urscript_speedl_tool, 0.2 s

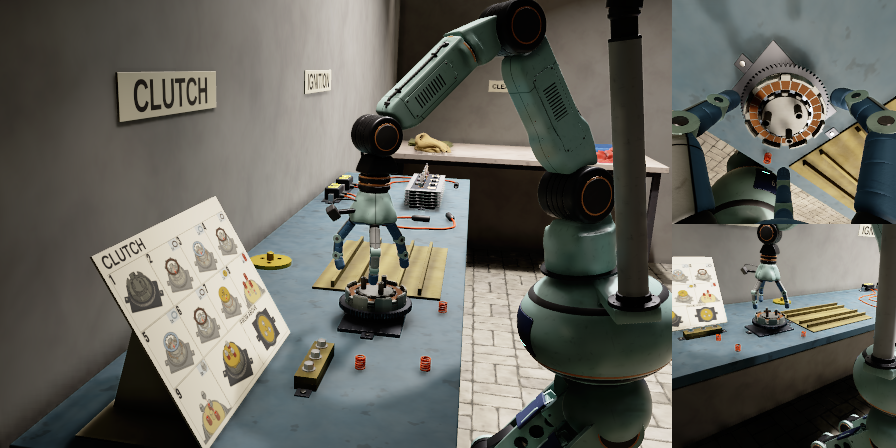R 75 374 1192, -1 100 -1, -6 1 100, 119, tips 0 -58 147, 53 30 147, -73 41 146. Base. Camera 476, 1 24 97, 100 -3 0

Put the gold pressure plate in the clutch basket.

speedl(in_tool([0.003, 0.000, -0.010, 0.00, 0.00, 0.00]), a=5)
rq_move(38)
set_thumb([0.000, -0.005, 0.000])
set_index([0.000, 0.000, 0.000])
set_middle([0.000, 0.000, 0.000])
set_base([0.000, 0.000, 0.00])
